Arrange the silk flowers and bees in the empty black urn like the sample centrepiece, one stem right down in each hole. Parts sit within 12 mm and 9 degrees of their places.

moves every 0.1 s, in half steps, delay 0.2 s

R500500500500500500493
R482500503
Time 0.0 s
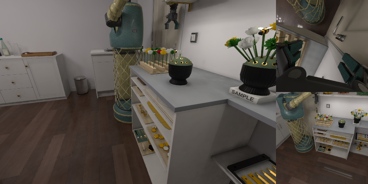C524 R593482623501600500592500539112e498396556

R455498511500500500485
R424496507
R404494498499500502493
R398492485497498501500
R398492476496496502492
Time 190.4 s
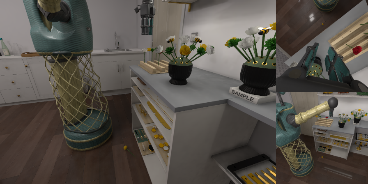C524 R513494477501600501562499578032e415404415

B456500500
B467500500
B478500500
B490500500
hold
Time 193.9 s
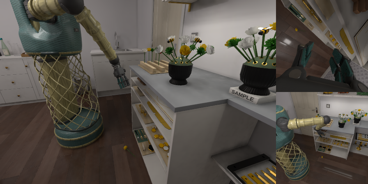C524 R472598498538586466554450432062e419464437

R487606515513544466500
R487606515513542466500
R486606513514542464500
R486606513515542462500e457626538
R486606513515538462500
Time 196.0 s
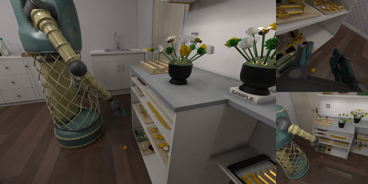C524 R461681509561557445433500426062e393553475

R500530500e501532498
R500538500e500540500
R500544500e500544504
R500550500e498546511
R500548500e498544508
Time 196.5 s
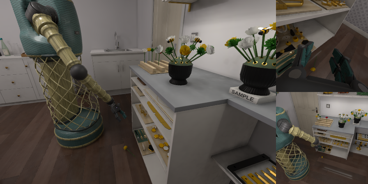C524 R461690509561557445433500426062e392564475

R500540500e499540502
R499536502e500538500
R499534502e501538498
R499536502e501538498
R500538500e501540498
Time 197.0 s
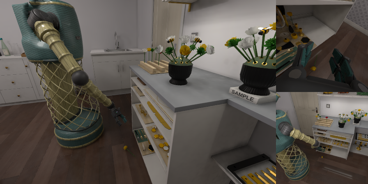C524 R461701509561557445433500426062e392573476

R500540500e500540500
R500542500e499542502
R500540500e500540500
R500536500e501538498
R500538500e501538498
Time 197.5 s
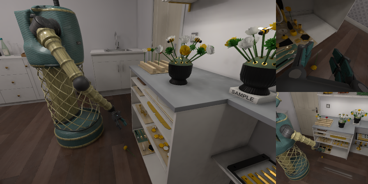C524 R461712509561557445433500426062e392584476

R500542500e499542502
R500540500e499542502
R500538500e500540500
R500536500e501538498
R500538500e501540498
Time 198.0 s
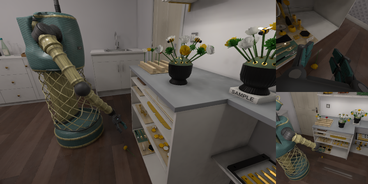C524 R461724509561557445433500426062e392597476

R500542500e502542501
R500540500e500542500
R499540502e499542502
R500538500e500538500
R500536500e501538498
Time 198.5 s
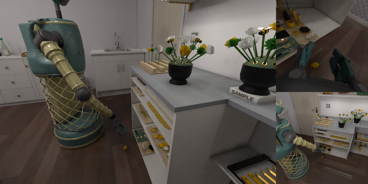C524 R461735509561557445433500426062e392608476

R500538500e501538498
R500540500e500542500
R500542500e499542502
R500540500e500540500
R499540502e500540500
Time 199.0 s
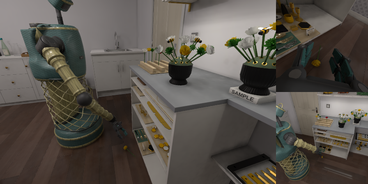C524 R461746509561557445433500426062e392619476

R500538500e501540498
R500540500e500542500
R500540500e500540500
R500540500e500540500
R500534500e502538497
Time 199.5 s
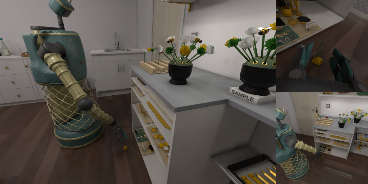C524 R461757509561557445433500426062e392630476

R500528500e502534492
R500522500e502526492
R501514498e502518497
R500506500
R500502500
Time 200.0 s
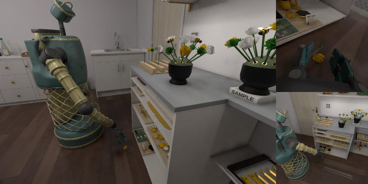C524 R461765509561557445433500426062e393638474

hold
hold
hold
R501520494498500499500
R502538489
